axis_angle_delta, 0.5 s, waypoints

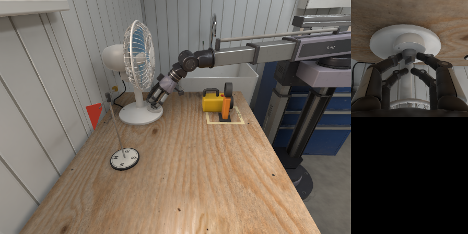R 341 -954 924, 11 -68 -72, 98 17 -1, 25, tips 18 -20 147, 18 21 146, -18 10 143, -18 -10 143. Camera 1059 -781 1314, -83 -7 -55, -6 100 -4

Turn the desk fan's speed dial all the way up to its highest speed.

position: -0.3 0.0 0.0; rotation: -0.01 -0.02 -1.00 22.1; gripper: 1.0; thumb: 0.0 0.8 -0.3; index: 0.0 -1.3 -0.4; middle: 0.0 0.0 0.0; ring: 0.0 0.1 -0.1
